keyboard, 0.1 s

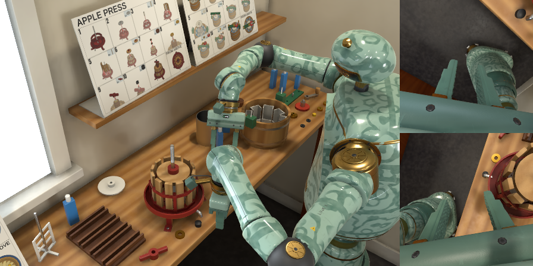R 76 811 1013, -8 87 -49, -99 0 17, 52. L 64 877 794, -1 100 0, 26 0 96, 28. Base. Camera 1057, 0 59 81, 100 -1 0

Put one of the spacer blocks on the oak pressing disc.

R> d1 f4 w20 i2 e4 j2
